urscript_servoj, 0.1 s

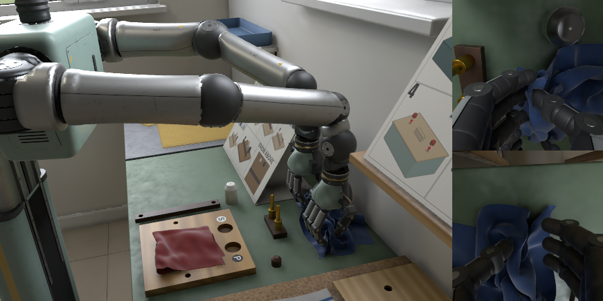R joints 85 -2 -116 31 -74 20 -68, 672 -108 44, -4 -1 -100, -97 -24 4, 31, tips 0 -25 144, 23 23 146, 0 24 147, -23 24 147. L joints 92 -5 -119 49 -69 20 -23, 637 4 73, 0 0 -100, 99 16 0, 0, tips 0 13 144, 23 0 145, 0 -5 147, -23 4 144. Torso joints 733. Base. Camera 435 -907 662, 0 90 -43, 100 -3 -6
servoj([1.4887, -0.0338, -2.0266, 0.5336, -1.2903, 0.3564, -1.1844]) # right
rq_move(192) # right
set_thumb([0.000, -0.025, 0.144]) # right
set_index([0.023, 0.023, 0.146]) # right
set_middle([0.000, 0.024, 0.147]) # right
set_ring([-0.023, 0.024, 0.147]) # right
servoj([1.6104, -0.0912, -2.0706, 0.8525, -1.1980, 0.3537, -0.4095]) # left
rq_move(254) # left
set_thumb([0.000, 0.013, 0.144]) # left
set_index([0.023, 0.000, 0.145]) # left
set_middle([0.000, -0.005, 0.147]) # left
set_ring([-0.023, 0.004, 0.144]) # left
set_torso([0.733])
set_base([0.000, 0.000, 0.0000])

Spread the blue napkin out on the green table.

servoj([1.4911, -0.0155, -2.0080, 0.5673, -1.2912, 0.3335, -1.1733]) # right
set_index([0.023, 0.024, 0.146]) # right
set_ring([-0.023, 0.023, 0.147]) # right
rq_move(255) # left
set_thumb([0.000, 0.005, 0.141]) # left
set_index([0.023, 0.001, 0.144]) # left
set_middle([0.000, 0.002, 0.144]) # left
set_ring([-0.023, 0.005, 0.144]) # left
